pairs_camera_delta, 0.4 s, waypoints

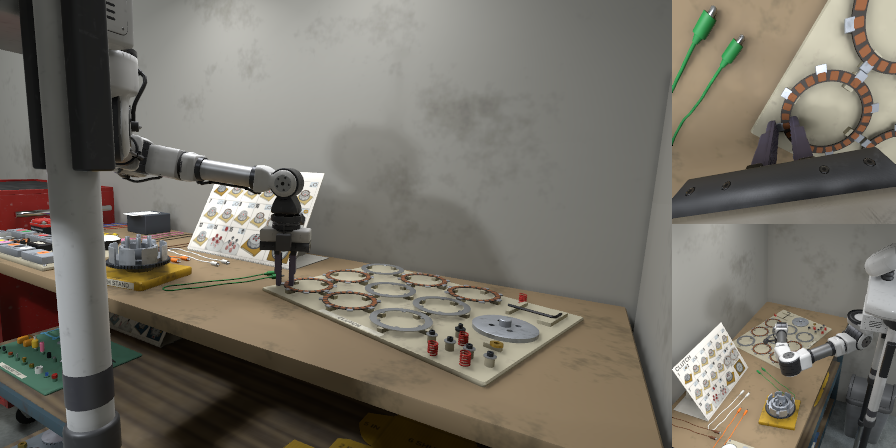R -117 129 975, -4 99 14, 100 4 -3, 18. Base. Camera 299, 4 -99 -14

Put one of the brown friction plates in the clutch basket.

position x=-10 y=-65 z=-4 rotation rx=+0.1 ry=-2.4 rz=-0.4 grip=-9 | base forward=+0 left=+0 turn_left=+0.0
